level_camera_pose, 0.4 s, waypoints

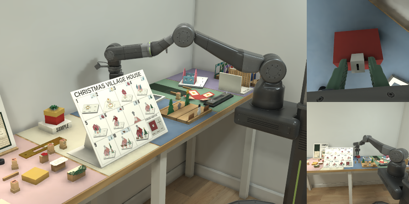R -187 658 1916, 0 100 -1, -4 1 100, 36. Base. Camera 1580, 1 34 94, 100 -2 0
R453665729500600499496501600036 B500500500

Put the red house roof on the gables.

R453665729500600499496501600000
